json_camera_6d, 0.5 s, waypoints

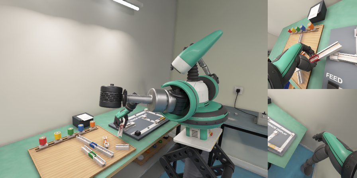R 392 -177 1287, -3 98 21, -75 -16 64, 96, tips 15 -12 123, 21 106 124, 4 106 125, -13 107 122, -28 104 102. L -81 253 970, 5 98 18, 100 -5 0, 17, tips 15 -32 124, 25 -64 125, 7 -65 124, -10 -42 56, -22 -41 51. Base. Camera 1351, 3 -98 -21
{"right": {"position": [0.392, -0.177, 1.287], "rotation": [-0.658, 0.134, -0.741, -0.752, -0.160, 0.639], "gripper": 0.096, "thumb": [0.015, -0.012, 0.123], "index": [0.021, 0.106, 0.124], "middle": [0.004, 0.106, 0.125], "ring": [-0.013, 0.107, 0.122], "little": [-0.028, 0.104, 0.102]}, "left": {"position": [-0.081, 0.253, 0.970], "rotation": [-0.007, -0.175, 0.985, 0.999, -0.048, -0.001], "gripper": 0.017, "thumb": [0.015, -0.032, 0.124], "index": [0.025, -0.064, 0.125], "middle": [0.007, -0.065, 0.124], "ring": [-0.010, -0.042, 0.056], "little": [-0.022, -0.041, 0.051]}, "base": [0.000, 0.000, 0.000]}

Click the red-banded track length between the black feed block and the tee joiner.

{"right": {"position": [0.392, -0.177, 1.287], "rotation": [-0.658, 0.133, -0.741, -0.752, -0.160, 0.639], "gripper": 0.096, "thumb": [0.015, -0.012, 0.123], "index": [0.021, 0.106, 0.124], "middle": [0.004, 0.106, 0.125], "ring": [-0.013, 0.107, 0.122], "little": [-0.028, 0.104, 0.102]}, "left": {"position": [0.019, 0.243, 1.029], "rotation": [0.360, -0.137, 0.923, 0.931, -0.021, -0.366], "gripper": 0.002, "thumb": [0.020, -0.063, 0.111], "index": [0.021, -0.048, 0.119], "middle": [0.006, -0.049, 0.117], "ring": [-0.010, -0.042, 0.056], "little": [-0.022, -0.042, 0.051]}, "base": [0.000, 0.000, 0.000]}
